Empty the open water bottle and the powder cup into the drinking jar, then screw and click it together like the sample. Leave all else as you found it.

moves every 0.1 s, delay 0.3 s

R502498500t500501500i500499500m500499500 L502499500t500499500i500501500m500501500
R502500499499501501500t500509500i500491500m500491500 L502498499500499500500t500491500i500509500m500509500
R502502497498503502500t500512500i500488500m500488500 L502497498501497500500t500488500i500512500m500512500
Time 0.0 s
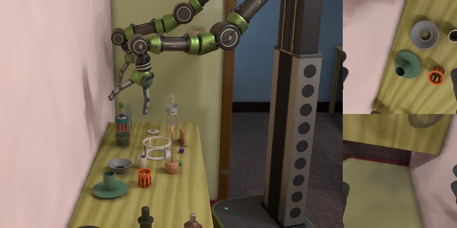C520 R450648798500600500403500476126t500425646i512574647m488574647e515563797 L456634653454588488585548521126t500575645i512426647m488426647e552572677

R502507492496506504500t500511500i500489500m500489500 L502495495503492500500t500489500i500511500m500511500
R502512486494509506500t500510499i500490499m500490499 L503493492505487499500t500489500i500511500m500511500
R502518481491513509500t500511500i500489500m500489500 L504491489506482499500t500489500i500511500m500511500
R502521477489516511500t500511500i500489500m500489500 L504490487507479498500t500489500i500511500m500511500
R503521476488517512500t500504500i500497500m500497500 L504489486507477498500t500489500i500511500m500511500
R505519475487518512500t500515500i500489500m500489500 L504488486508476498500t500489500i500511500m500511500
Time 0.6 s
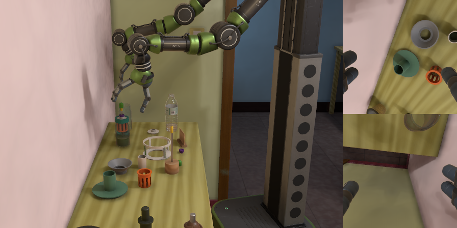C520 R449650796497600497402496481103t500439646i512559647m488559647e516565797 L456633652455588487584547528104t500561646i512440647m488440647e551571676

R508516475487518512500t500501500i500499500m500499500 L505488486508476498500t500496500i500503500m500503500
R511513475486519511500t500514499i500489500m500489500 L505488486508476498500t500484498i500512499m500512499
R515508475486519511500t500497500i500501500m500501500 L505489486508476498500t500497500i500503500m500503500
R518503475486519511500 L505489486508476498500t500485498i500512499m500512499
R522498476487519510500t500494500 L505489485508476498500t500505500i500497500m500497500
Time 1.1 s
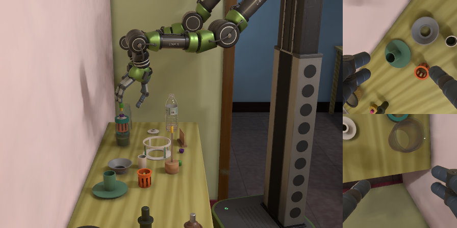C520 R450658786479596484402480506075t500454646i512547647m488547647e528575798 L457629646462591483571541557073t500546646i512455647m488455647e549568672

R525493476487519510500 L505489485508476498500
R529487477486519510500 L505489486508476498500
R533482478486519510500 L506489485509476498500
R537476481486519509500 L506488485509476498500i500499500m500499500
R540471482486519509500 L506487484508476498500
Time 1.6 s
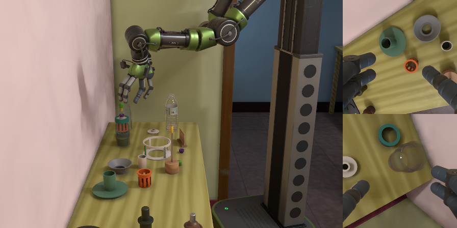C520 R457659775458587475413469539078t500452646i512547647m488547647e553590798 L459625640471594482546530584065t500541645i512459647m488459647e548565666

R544466484486519508500 L506487484508476497500
R546462486486520508500 L507487483508476497500
R548458488486520508500 L507486482508476497500
R550455490487520509500 L508485480508476498500
R551453493487519509500 L508484480507477498500
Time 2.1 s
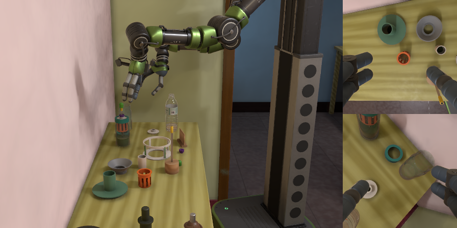C520 R470650768442577473429469564079t500452646i512547647m488547647e576596799 L461621634480597485519519596068t500543645i512458646m488458646e548563662

R551452496486519510500 L508485480507479498500
R550451499486519510500 L507487484506482498500
R548452501486519510500 L505490488504487499500
R546454503486518510500 L503493493502491499500
R544456505485518510500 L502495497501496500500
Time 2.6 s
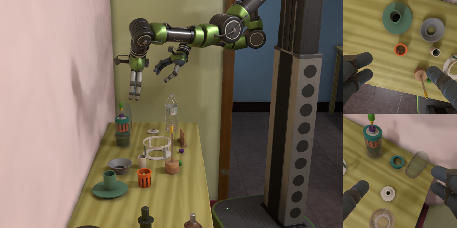C520 R489632764427565478453476585079t500452646i512547647m488547647e607594801 L464615626488599490487508599068t500543645i512458646m488458646e549561656

R540460507486517511500
R536463508486516510500
R530470508489513509500 L501499501
R522478506492510507500
R514487504495506505500
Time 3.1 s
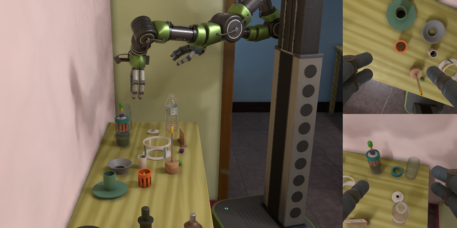C520 R508612765414550488482491598079t500452646i512547647m488547647e638580815 L465613623490599493475505597068t500543645i512458646m488458646e550560654

R507493502
hold
hold
hold
hold
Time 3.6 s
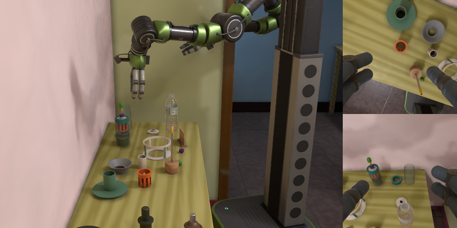C520 R515605767410542494493500600079t500452646i512547647m488547647e642574826 L465613623490599493475505597068t500543645i512458646m488458646e550560654

hold
hold
R502500502 L502498502
hold
hold
hold
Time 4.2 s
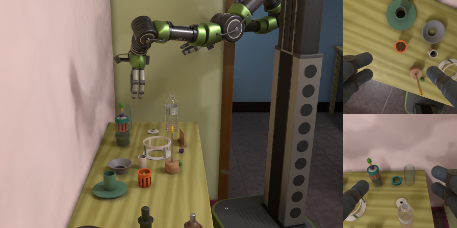C520 R515604767409542494493500600079t500452646i512547647m488547647e642573827 L465613623490599493475505597068t500543645i512458646m488458646e550560654

hold
R501501501 L501500501
R501504501e499505500 L501503501e499504500
R501509501e499510500 L501508500e499509500
R501514500e499517500 L501514500e499515500
R501519500e499522499 L501519500e499520500
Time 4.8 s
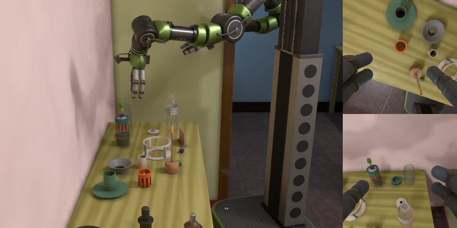C520 R516605767409542494493500600079t500452646i512547647m488547647e642573826 L465613623490599493475505597068t500543645i512458646m488458646e550561654

R501525500e499526499 L501525501e500524500
R501530501e499528499 L501530501e500527500
R501533501e499529499 L501533501e500528500
R501533501e499529499 L501532501e500528500
R501530501e499529499 L501529501e500528500
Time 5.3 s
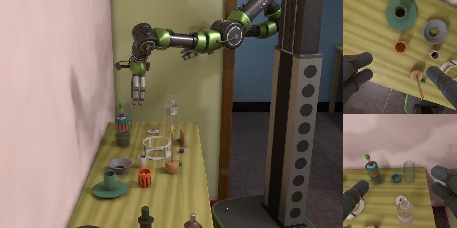C520 R516612767409542494493500600079t500452646i512547647m488547647e642579827 L465620623490599493475505597068t500543645i512458646m488458646e550567654

R501528501e499529499 L501528501e500528500
R501528501e499529499 L501527501e500528500
R501528501e499529499 L501528501e499528500
R501527501e499529499 L501527500e499528500
R501528501e499530499 L501527500e499528500
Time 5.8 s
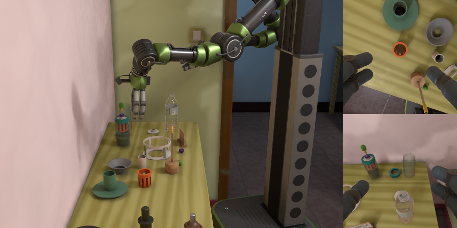C520 R516625767409542494493500600079t500452646i512547647m488547647e642591827 L465633623490599493475505597068t500543645i512458646m488458646e550578654

R501529501e499530499 L501528500e499528500
R501528500e499530499 L501527501e500528500
R501529500e499529499 L501528501e500528500
R501527500e499529499 L501527501e500528500
R501528501e499529499 L501528501e499528500
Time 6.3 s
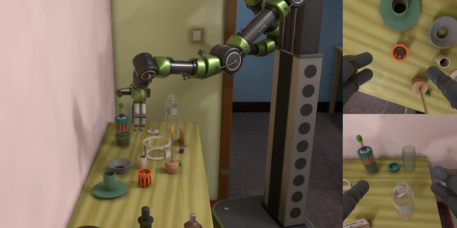C520 R516636767409542494493500600079t500452646i512547647m488547647e642602826 L465645623490599493475505597068t500543645i512458646m488458646e550590654

R501528501e499529499 L501528501e499528500
R501528501e500529499 L501527501e499528500
R501528501e499529499 L501526501e499528500
R501527501e499529499 L501526500e499528500
R501528501e499529499 L501528500e499528500
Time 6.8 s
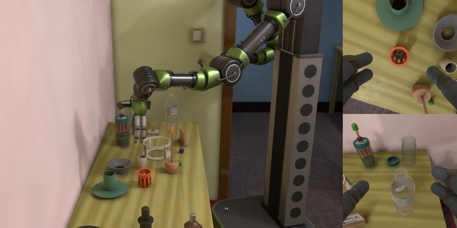C520 R516649767409542494493500600079t500452646i512547647m488547647e642616827 L465657623490599493475505597068t500543645i512458646m488458646e550604654

R501529500e499529499 L501528500e499528500
R501528500e499529499 L501527501e499528500
R501527500e499529499 L501527501e499528500
R501528501e499529499 L501527501e499528500
R501528501e499529499 L501528501e499528500
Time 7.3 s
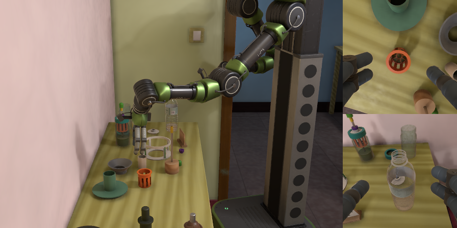C520 R516659767409542494493500600079t500452646i512547647m488547647e642625826 L465668623490599493475505597068t500543645i512458646m488458646e550613654

R501527501e500529499 L501526501e499528500
R500523501e500529499 L501522500e499527500
R500518501e500525499 L501517500e499523500
R501512500e500518500 L501511500e499516500
R501506500
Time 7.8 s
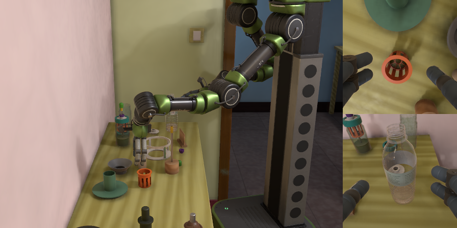C520 R516671767409542494493500600079t500452646i512547647m488547647e642639826 L466680623490599493475505597068t500543645i512458646m488458646e550627654

L501502501
hold
hold
R496503500
R490505500
R480509499
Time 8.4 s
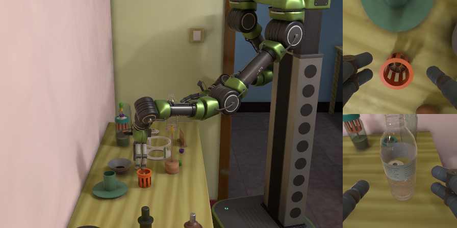C520 R516674767409542494493500600079t500452646i512547647m488547647e642643827 L466683623490599493475505597068t500543645i512458646m488458646e550631654

R473512498
R469515498
R468515498500500499500
R472513499
R479510499
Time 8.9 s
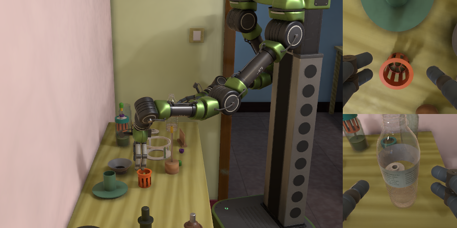C520 R508678766409542494493500600079t500452646i512547647m488547647e638649819 L466683623490599493475505597068t500543645i512458646m488458646e550631654

R488506500
hold
hold
hold
Rt500504500i500496500m500496500
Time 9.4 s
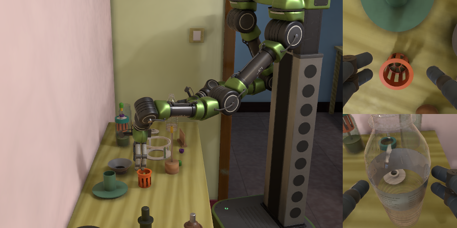C520 R500682766410543494493500600079t500452646i512547647m488547647e631654813 L466683623490599493475505597068t500543645i512458646m488458646e550631654

hold
Rt500505500i500496500m500496500
Rt500505500i500495500m500495500
Rt500505500
Rt500505500i500495500m500495500
Rt500505500i500495500m500495500
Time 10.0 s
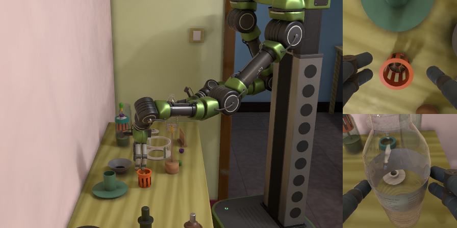C520 R499682766410543494493500600071t500456646i512544647m488544647e631654813 L466683623490599493475505597068t500543645i512458646m488458646e550631654

Rt500505500i500495500m500495500
Rt500505500i500495500m500495500
Rt500505500i500495500m500495500
Rt500505500i500495500m500495500
Rt500502499i500498499m500498499
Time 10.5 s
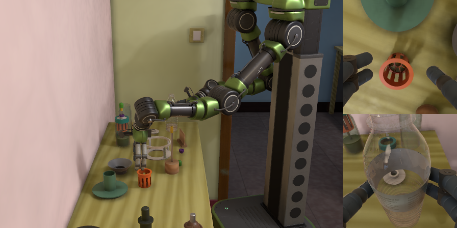C520 R499682766410543494493500600055t500464646i512536647m488536647e631654813 L466683623490599493475505597068t500543645i512458646m488458646e550631654

Rt500507498i500495499m500495499
Rt500512497i500492498m500492498
Rt500513497i500491498m500491498
Ri500490498m500489498
hold
Rt500511498
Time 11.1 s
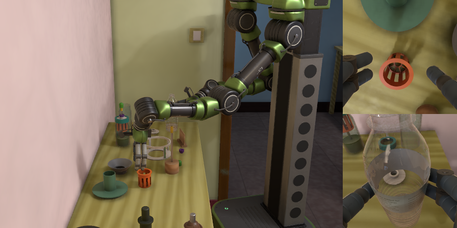C520 R499682766410543494493500600051t500467645i512534647m488534647e631654813 L466683623490599493475505597068t500543645i512458646m488458646e550631654

hold
hold
R500493500
R500487500498500500500
R497481499494501497500
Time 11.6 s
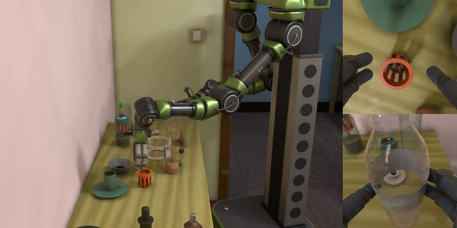C520 R499682766410543494493500600047t500468644i512533646m488533646e631654813 L466683623490599493475505597068t500543645i512458646m488458646e550631654

R493479497489501494500
R488480495484502490500
R484484493481502488500
R480488490480502487500
R475491488480502487500
